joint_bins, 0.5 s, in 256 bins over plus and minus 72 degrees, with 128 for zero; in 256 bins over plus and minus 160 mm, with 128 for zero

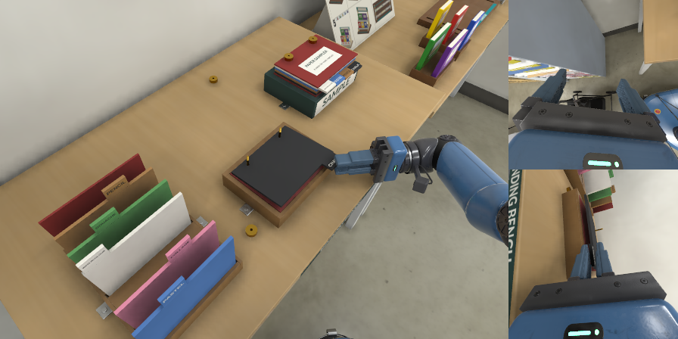R joints 76 4 59 78 -102 -24, 353 -418 66, 86 51 -8, 11 -3 99, 15. L joints 17 -20 143 0 -83 128, 405 316 241, 62 19 -76, -40 -76 -51, 94. Torso joints 807. Base. Camera 342 40 611, 25 -54 -81, -90 -44 2

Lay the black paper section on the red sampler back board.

136 125 141 117 122 144 39 128 128 128 128 128 128 255 128 128 128 128
